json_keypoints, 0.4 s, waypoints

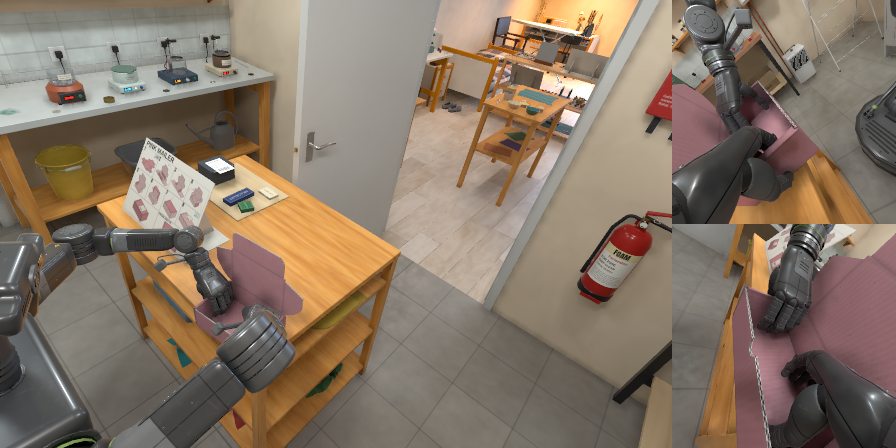R 505 -7 867, 1 1 -100, 50 87 1, 71, tips 15 2 124, 21 88 125, 4 89 125, -13 89 122, -28 91 108. L 476 148 871, -1 0 -100, -2 100 0, 14, tips 15 -41 123, 21 -72 124, 4 -70 124, -13 -68 121, -27 -72 109. Base. Camera 98 -567 1807, 63 49 -60, 67 -73 11
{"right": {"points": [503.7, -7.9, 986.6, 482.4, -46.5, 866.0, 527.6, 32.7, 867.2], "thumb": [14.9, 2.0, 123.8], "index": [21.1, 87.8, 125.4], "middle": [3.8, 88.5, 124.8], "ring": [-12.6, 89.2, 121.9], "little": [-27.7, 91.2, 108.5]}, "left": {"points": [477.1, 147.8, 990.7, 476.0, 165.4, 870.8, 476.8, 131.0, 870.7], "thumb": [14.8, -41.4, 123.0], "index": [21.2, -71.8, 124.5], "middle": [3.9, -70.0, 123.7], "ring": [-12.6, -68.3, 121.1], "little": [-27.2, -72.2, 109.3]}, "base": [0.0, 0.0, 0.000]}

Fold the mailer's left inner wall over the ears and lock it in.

{"right": {"points": [501.9, -10.4, 976.0, 481.1, -46.9, 855.2, 524.9, 30.3, 856.9], "thumb": [15.1, 4.8, 124.8], "index": [21.2, 87.7, 125.4], "middle": [3.9, 88.2, 125.1], "ring": [-12.6, 89.4, 122.0]}, "left": {"points": [477.9, 145.3, 991.2, 477.2, 163.9, 871.2, 478.0, 126.9, 871.2], "thumb": [14.9, -40.1, 122.4], "index": [20.7, -73.3, 124.5], "middle": [3.6, -71.1, 124.0], "ring": [-12.6, -67.9, 120.9], "little": [-27.2, -71.9, 109.3]}, "base": [0.0, -0.1, 0.000]}
